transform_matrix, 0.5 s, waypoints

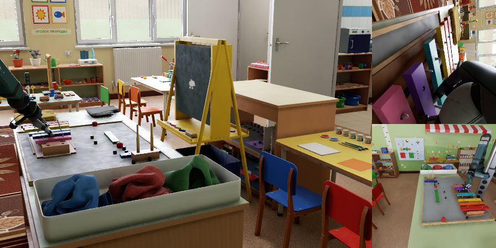R 65 633 78, 47 40 -79, -65 76 0, 14, tips 15 27 124, 15 67 126, 7 45 63. Base. Camera 1041 -797 534, -26 93 -25, 96 26 0
matrix: -0.601 -0.648 0.469 0.065 -0.511 0.762 0.397 0.633 -0.614 -0.001 -0.789 0.078; gripper: 0.014; thumb: 0.015 0.027 0.124; index: 0.015 0.067 0.126; middle: 0.007 0.045 0.063
base: 0.000 0.000 0.000

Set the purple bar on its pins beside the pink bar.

matrix: -0.601 -0.648 0.468 0.065 -0.511 0.762 0.398 0.633 -0.614 0.000 -0.789 0.096; gripper: 0.025; thumb: 0.015 0.019 0.125; index: 0.015 0.073 0.125; middle: 0.007 0.044 0.069
